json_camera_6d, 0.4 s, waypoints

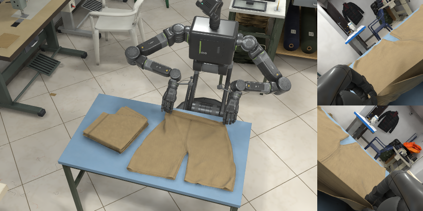R 68 34 2126, -15 90 41, -19 38 -90, 0, tips 16 40 124, 22 53 126, 3 47 125, -12 47 122, -28 87 110. L 391 94 2056, -12 90 42, 34 -36 87, 0, tips 18 -49 120, 21 -62 126, 4 -53 124, -12 -51 122, -28 -53 109. Base. Camera 1565, -1 -72 -70
{"right": {"position": [0.068, 0.034, 2.126], "rotation": [0.970, 0.217, -0.112, -0.190, 0.384, -0.904], "gripper": 0.000, "thumb": [0.016, 0.040, 0.124], "index": [0.022, 0.053, 0.126], "middle": [0.003, 0.047, 0.125], "ring": [-0.012, 0.047, 0.122], "little": [-0.028, 0.087, 0.110]}, "left": {"position": [0.391, 0.094, 2.056], "rotation": [-0.932, -0.247, 0.264, 0.342, -0.362, 0.867], "gripper": 0.000, "thumb": [0.018, -0.049, 0.120], "index": [0.021, -0.062, 0.126], "middle": [0.004, -0.053, 0.124], "ring": [-0.012, -0.051, 0.122], "little": [-0.028, -0.053, 0.109]}, "base": [0.000, 0.000, 0.000]}

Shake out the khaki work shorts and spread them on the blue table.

{"right": {"position": [0.066, 0.039, 2.127], "rotation": [0.970, 0.216, -0.110, -0.189, 0.392, -0.900], "gripper": 0.000, "thumb": [0.022, 0.081, 0.097], "index": [0.018, 0.024, 0.111], "middle": [0.006, 0.034, 0.117], "ring": [-0.012, 0.048, 0.122], "little": [-0.028, 0.088, 0.109]}, "left": {"position": [0.391, 0.100, 2.055], "rotation": [-0.933, -0.244, 0.264, 0.341, -0.368, 0.865], "gripper": 0.000, "thumb": [0.021, -0.080, 0.100], "index": [0.020, -0.033, 0.113], "middle": [0.005, -0.044, 0.119], "ring": [-0.012, -0.051, 0.122], "little": [-0.028, -0.053, 0.109]}, "base": [-0.006, 0.000, 0.000]}
